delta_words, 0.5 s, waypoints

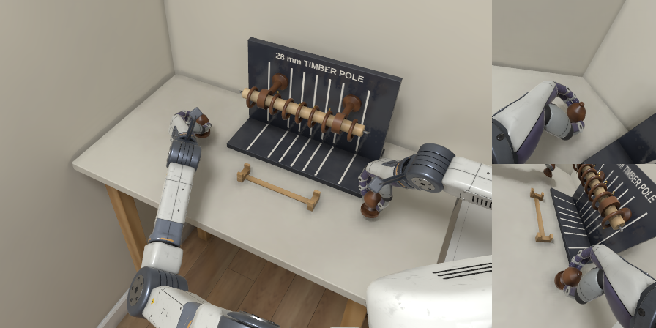R 280 787 664, 0 100 0, -35 0 94, 35, tips 15 22 124, 24 73 125, 6 73 125, -9 41 57, -21 41 52. L -141 790 951, 50 46 74, 80 8 -59, 35, tips 15 -23 124, 24 -72 125, 6 -73 125, -10 -41 57, -22 -41 52. Base. Camera 866, -1 71 70, 100 2 0

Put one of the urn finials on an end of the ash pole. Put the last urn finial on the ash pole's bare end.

R up 10 tipaway 0 close 16t503527491i498485497m500487495r499502498l500500499 L up 10 close 15t501481495i499509498m500510497r500498499l500499500 B500500500
